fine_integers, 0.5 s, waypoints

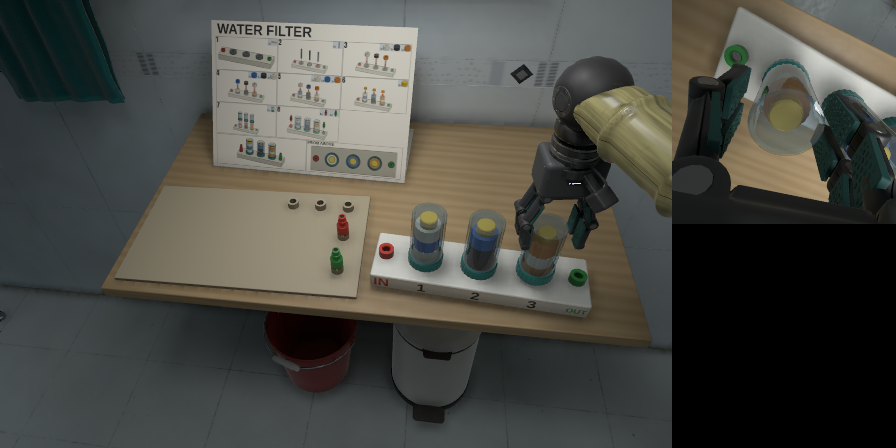R 761 -394 140, -1 -2 -100, -32 95 -2, 64. Base. Camera 159 -322 722, 63 29 -72, 36 -93 -6
76051,-39411,14012,5128,-30910,276,6450,0,0,0

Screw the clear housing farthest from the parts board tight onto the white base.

76097,-39374,14137,5622,-30838,261,5053,2,-1,2
